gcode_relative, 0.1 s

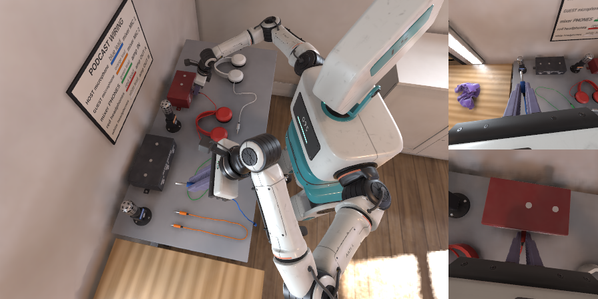R 482 -514 836, 30 -11 -95, -34 -94 0, 13. L 502 146 1237, 57 -11 -81, -20 -98 0, 13. Base. Camera 445 365 1854, -5 -45 -89, -99 15 -1

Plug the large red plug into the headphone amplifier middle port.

T1 G91 G1 X0.0 Y0.0 Z0.0 A0.0 B0.0 C0.0 S22.5
T2 G91 G1 X0.0 Y0.0 Z0.0 A0.0 B0.0 C0.0 S0.0
